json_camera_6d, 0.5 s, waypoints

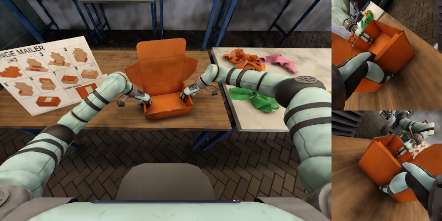R 116 -61 647, -11 53 84, -98 10 -19, 7, tips 13 29 104, 18 48 105, 4 49 104. L -114 -25 616, -7 53 84, -98 12 -16, 3, tips 14 -33 103, 19 -49 104, 3 -49 104. Base. Head 0 50. Camera 1337, 0 -52 -85
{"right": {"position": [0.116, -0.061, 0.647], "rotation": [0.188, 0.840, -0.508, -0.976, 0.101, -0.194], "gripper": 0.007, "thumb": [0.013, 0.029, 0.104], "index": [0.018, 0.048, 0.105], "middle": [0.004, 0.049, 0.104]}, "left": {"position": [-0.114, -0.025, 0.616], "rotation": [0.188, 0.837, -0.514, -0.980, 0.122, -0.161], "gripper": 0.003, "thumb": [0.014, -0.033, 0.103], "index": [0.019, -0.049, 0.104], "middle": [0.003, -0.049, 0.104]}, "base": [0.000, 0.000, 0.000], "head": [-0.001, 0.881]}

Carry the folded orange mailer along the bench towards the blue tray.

{"right": {"position": [0.117, -0.058, 0.652], "rotation": [0.190, 0.839, -0.509, -0.971, 0.086, -0.221], "gripper": 0.000, "thumb": [0.013, 0.036, 0.102], "index": [0.018, 0.046, 0.104], "middle": [0.004, 0.048, 0.104]}, "left": {"position": [-0.119, -0.023, 0.622], "rotation": [0.187, 0.837, -0.515, -0.974, 0.226, 0.014], "gripper": 0.000, "thumb": [0.015, -0.043, 0.099], "index": [0.017, -0.043, 0.102], "middle": [0.003, -0.045, 0.102]}, "base": [0.000, 0.000, 0.000], "head": [-0.004, 0.879]}
